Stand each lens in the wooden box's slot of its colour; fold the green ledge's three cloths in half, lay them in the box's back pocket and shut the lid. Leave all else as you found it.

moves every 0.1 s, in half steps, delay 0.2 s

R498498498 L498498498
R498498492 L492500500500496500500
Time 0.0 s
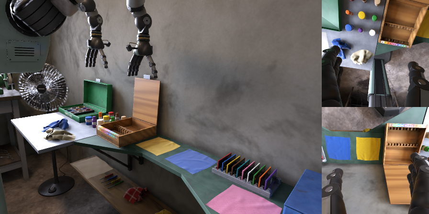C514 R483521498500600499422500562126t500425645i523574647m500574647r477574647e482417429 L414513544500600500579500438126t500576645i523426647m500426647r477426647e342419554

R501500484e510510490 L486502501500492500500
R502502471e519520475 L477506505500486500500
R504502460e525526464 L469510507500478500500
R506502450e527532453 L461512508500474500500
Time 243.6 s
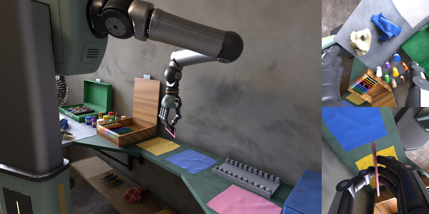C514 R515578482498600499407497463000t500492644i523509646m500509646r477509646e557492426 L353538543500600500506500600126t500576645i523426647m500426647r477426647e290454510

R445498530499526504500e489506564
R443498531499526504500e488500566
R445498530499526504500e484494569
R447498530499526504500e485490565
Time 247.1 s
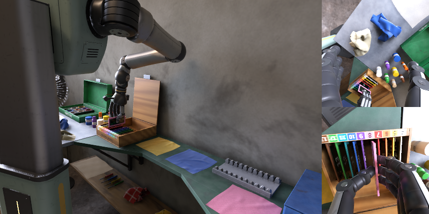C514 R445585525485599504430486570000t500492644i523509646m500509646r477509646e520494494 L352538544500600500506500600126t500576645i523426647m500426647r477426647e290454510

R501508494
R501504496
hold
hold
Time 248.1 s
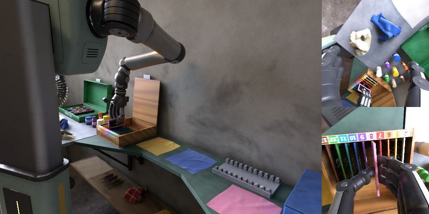C514 R445588524485599503430487570000t500492644i523509646m500509646r477509646e519495494 L352538544500600500506500600126t500576645i523426647m500426647r477426647e290454510

R502506498
R500506498
R502508498
R502508498
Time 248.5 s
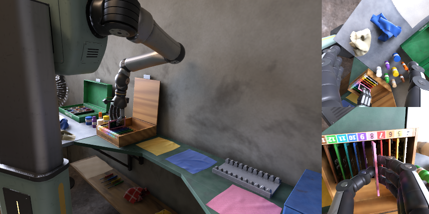C514 R445589524485599503430487570000t500492644i523509646m500509646r477509646e519496494 L352538544500600500506500600126t500576645i523426647m500426647r477426647e290454510

R502508498
R502506498
R501506496
R501508496
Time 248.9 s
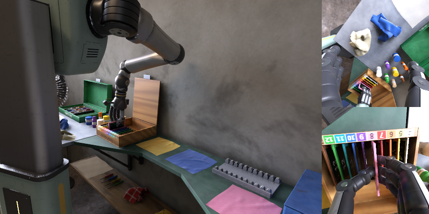C514 R445592524485599503430487570000t500492644i523509646m500509646r477509646e519497494 L352538544500600500506500600126t500576645i523426647m500426647r477426647e290454510

R502508498
R502506498
R500506498
R500506498
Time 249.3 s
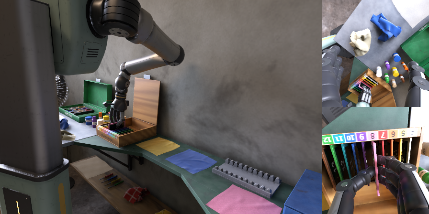C514 R445593524485599503430488570000t500492644i523509646m500509646r477509646e518498494 L352538544500600500506500600126t500576645i523426647m500426647r477426647e290454510

R502502498
Rt500509496m500493497
hold
hold
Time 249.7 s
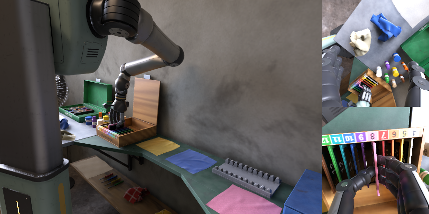C514 R445595524485599503430487570000t500492644i523509646m500509646r477509646e518499494 L352538544500600500506500600126t500576645i523426647m500426647r477426647e290454510

hold
R502500498
hold
R502502498
hold
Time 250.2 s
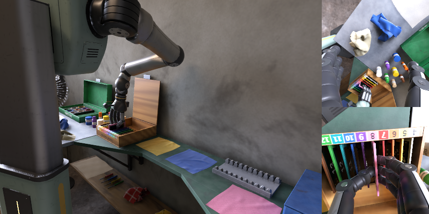C514 R445595524485599503430487570000t500492645i523509646m500509646r477509646e518499493 L352538544500600500506500600126t500576645i523426647m500426647r477426647e290454510

hold
R500500498
hold
hold
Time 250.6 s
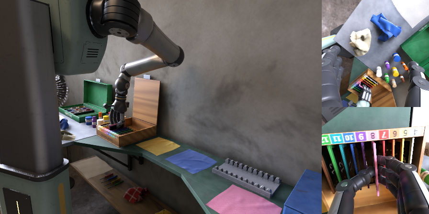C514 R445595524485599503430487570000t500492645i523509646m500509646r477509646e518499493 L352538544500600500506500600126t500576645i523426647m500426647r477426647e290454510

hold
Rt500505498i500497499m500497499r500497499
Rt500499500i500499500m500499500r500499500
Ri500501500m500501500r500501500
hold
Rt500500499i500502500m500502500r500502500
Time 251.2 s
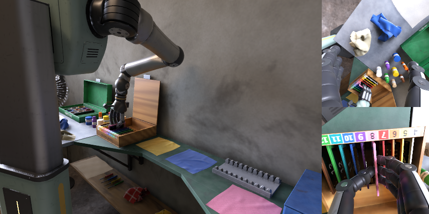C514 R445596524485599503430487570000t500491645i523509646m500509646r477509646e518499494 L352538544500600500506500600126t500576645i523426647m500426647r477426647e290454510

Rt500499500
Rt500497500i500503500m500503500r500503500
hold
Rt500496500i500501500
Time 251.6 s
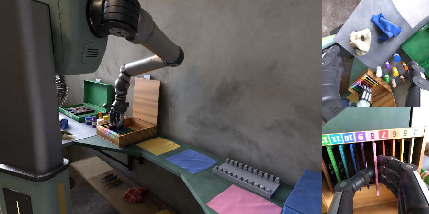C514 R445596524485599503430487570004t500490645i523511646m500511646r477511646e518499493 L352538544500600500506500600126t500576645i523426647m500426647r477426647e290454510

Rm500500501
hold
hold
Rm500500499
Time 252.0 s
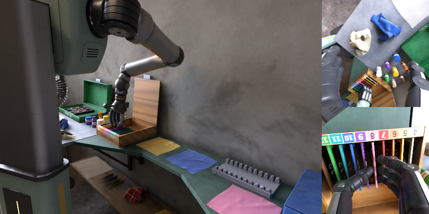C514 R445596524485599503430487570010t500486645i523513646m500513647r477513646e518499493 L352538544500600500506500600126t500576645i523426647m500426647r477426647e290454510

Rm500500499
Rm500501500
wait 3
R501490496
R501478496
R502464498
R502454498
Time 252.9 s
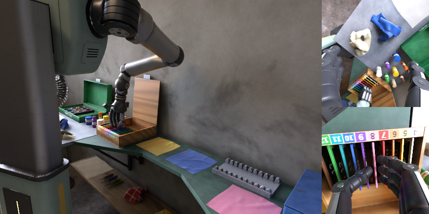C514 R445595524485599503430487570011t500485645i523513646m500513647r477513646e518499493 L352538544500600500506500600126t500576645i523426647m500426647r477426647e290454510

R505450497502496498500
R508450498501488496500e499458515
R508458498501478494500e492450520
R509468496500470492500e485444524
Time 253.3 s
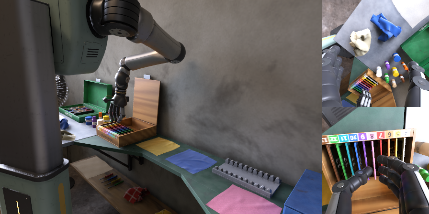C514 R445586524486599504429487569011t500485645i523513646m500513647r477513646e520494494 L352538544500600500506500600126t500576645i523426647m500426647r477426647e290454510

R511472496500468490500e488450519
R511472496500466490500e485450517
R511472496500466490500e481444518
R513472495500468492500e484454514
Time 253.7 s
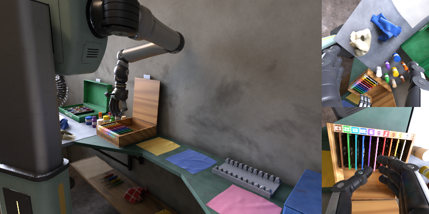C514 R447578524491600502416492553011t500485645i523513646m500513647r477513646e518483498 L352538544500600500506500600126t500576645i523426647m500426647r477426647e290454510

R511476496500472492500e488470509
R509482496501478494500e488468509
R507486496501484496500e489468506
R505490497499490496500e489474506
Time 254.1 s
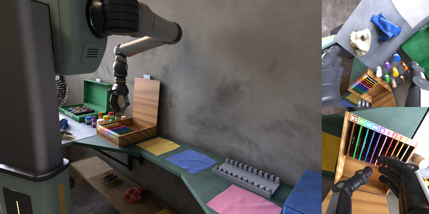C514 R450573523498600501405498532011t500485645i523513646m500513647r477513646e515473501 L352538544500600500506500600126t500576645i523426647m500426647r477426647e290454510

R503494497500494498500e491484504
R502498498e498494502
hold
hold
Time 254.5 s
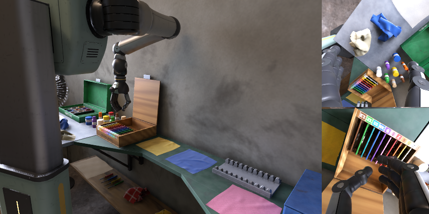C514 R451571523500600501403500523011t500485645i523513646m500513647r477513646e513467502 L352538544500600500506500600126t500576645i523426647m500426647r477426647e290454510

hold
hold
B500500496
B500500484
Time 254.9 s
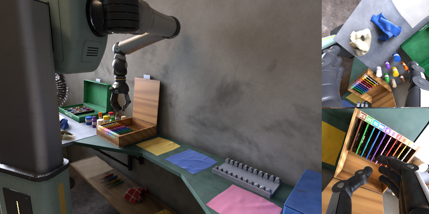C514 R451571523500600501403500523011t500485645i523513646m500513647r477513646e513467502 L352538544500600500506500600126t500576645i523426647m500426647r477426647e290453510

B500500468
B500500453
B500500441
B500500436
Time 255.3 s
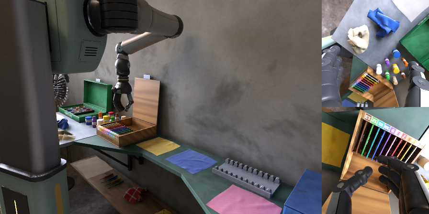C514 R457570521501600501404500529011t500485645i523513646m500514647r477513646e516467497 L360538547500600500513500599126t500576645i523426647m500426647r477426647e294453516

B500500434
B500500437
B500500446
B500500458
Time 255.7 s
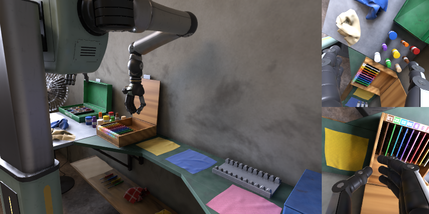C514 R475571510500600500412500547011t500485645i523513646m500513647r477513646e528467476 L385538555500600500532500595126t500576645i523426647m500426647r477426647e313453536

B500500475
hold
hold
R503498495500494500500t500499500i500501500r500501500 L507502492t500499500i500501500m500501500r500501500 B500500500
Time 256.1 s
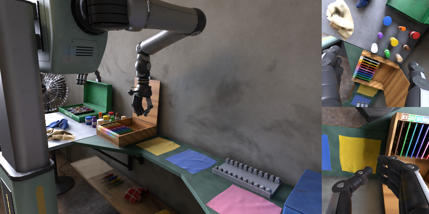C514 R483571503500600501418500557011t500485645i523513646m500513647r477513646e533467461 L399538557500600500542500591126t500576645i523426647m500426647r477426647e328453548

R510500490500488500500t500495500i500505500m500504500r500505500 L519506486500502500500t500496500i500504500m500504500r500504500
R521500483500482500500t500492500i500508500m500508500r500508500 L534512478t500492500i500508500m500508500r500508500
R526500480500474500500t500489500i500511501m500511500r500510501 L544516474500504500500t500490500i500510500m500510500r500510500
R530500477500468500500t500488500i500512501m500512500r500511501 L552520466500506500500t500489500i500511500m500511500r500511500
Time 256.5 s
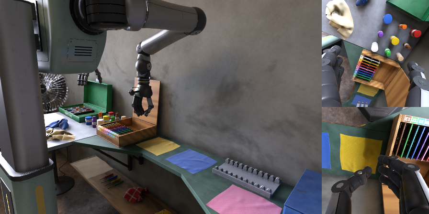C514 R484571502500600500414500551014t500483645i523515646m500515647r477515646e534467460 L401539556500600500543500590126t500573645i523429647m500429647r477429647e331452549

R532500477500464500500i500509500r500509500 L556522464t500491500i500510500m500510500r500510500
R533500474500462500500 L558526463500504498500t500493500i500511500m500511500r500511500e579478526
R533500474500464500500 L558524463502506498500t500494500i500511500m500511500r500511500e579484524
R532500477500464500500 L556524464t500494500i500511500m500511500r500511500e575508525
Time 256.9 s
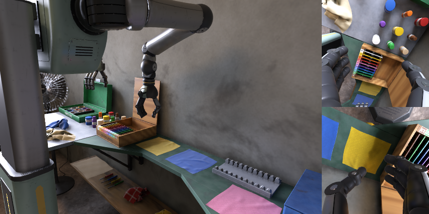C514 R491571497500600500404500528037t500472645i523527647m500527647r477527647e538465454 L413544549499600500545501589102t500562645i523442647m500442647r477442647e344447555

R531500475500462500500 L558524463500504498500t500493500i500511500m500511500r500511500e576516523
R531502475500464500500 L558524465500506500500t500492499i500511500m500511500r500511500
R532502477500464500500 L558524465500506500500t500491499i500512500m500512500r500512500
R532502477500462498500 L558526463500504498500t500491500i500512500m500512500r500512500
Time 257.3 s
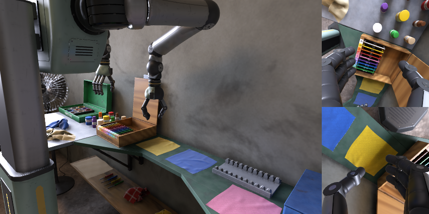C514 R498571492500600500400500500040t500470645i523528646m500528647r477528646e543463448 L426550542500600500549500587083t500555646i523454647m500454647r477454647e361446560

R530504479500462498500e508488482 L558524463500504498500t500490500i500512500m500512500r500512500
R527508482500464500500 L558524465500506498500t500490500i500505500m500505500r500505500
R526510486500464500500 L556524466500506500500t500490500i500505500m500505500r500505500
R527518490500464500500 L558526467500506500500t500490500e582512493
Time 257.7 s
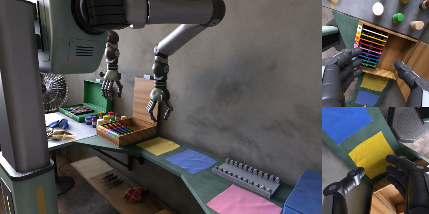C514 R505572488500600500404500472040t500470645i523528646m500528647r477528646e545461442 L439556534500600500552500585060t500546645i523468647m500468647r477468647e379448562

R527526494500464500500 L559526469500506498500t500489500e577512488
R523534495500462500500 L560526473502508498500t500498499i500502499m500502499r500502499
R516540501502464500500e500530502 L560526473500510498500t500495499i500504499m500504499r500504499
R509554506502472500500e501550506 L558526475500510500500t500498500i500501500m500501500r500501500
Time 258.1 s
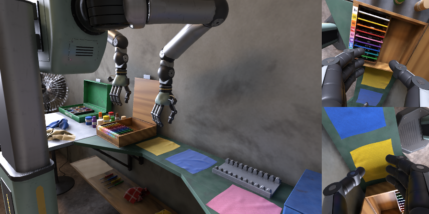C514 R511577487500600500416500446040t500470645i523528646m500528647r477528646e547462439 L452562528500600500556500583046t500535645i523471647m500471647r477471647e397451561

R504568507500480500500 L561526477500510500500t500499500
R499570506 L562526474500512498500t500496500i500501500m500501500r500501500
R495562505e490554512 L559526477500512498500t500498500i500499500m500499500r500499500
R493550504e494560499 L558528475502510500500t500497500i500501500m500501500r500501500
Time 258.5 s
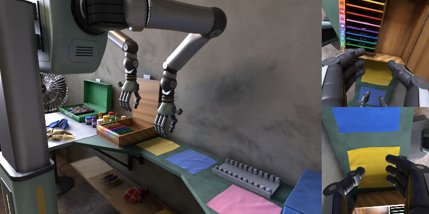C514 R514591488499600499427499431040t500470645i523528646m500528647r477528646e547471440 L466568523500600500562501578043t500533645i523472647m500472647r477472647e412456557

R492532502 L558526475502510500500i500499500m500499500r500499500
R498514498 L556530476500510498500t500499500
L553538479500510498500
L541548481500508498500
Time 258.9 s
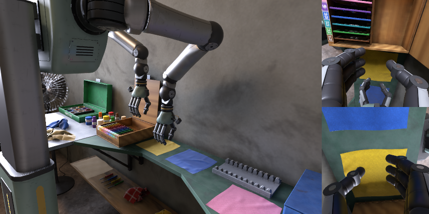C514 R512601489499600500428499431040t500470645i523528646m500528647r477528646e545481442 L480575518499600500569500573040t500530645i523473647m500473647r477473647e426461550

L531558481
L519562486
L512564487
L508558488
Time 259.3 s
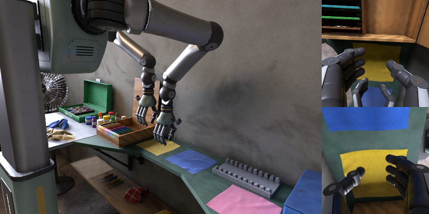C514 R513601489499600500427500431040t500470645i523528646m500528647r477528646e545482442 L489586514500600499572501569041t500530645i523472647m500472647r477472647e435470543

L506548491502500500500
L503534495e513524483
L502520498e506514491
L500508498e501504496
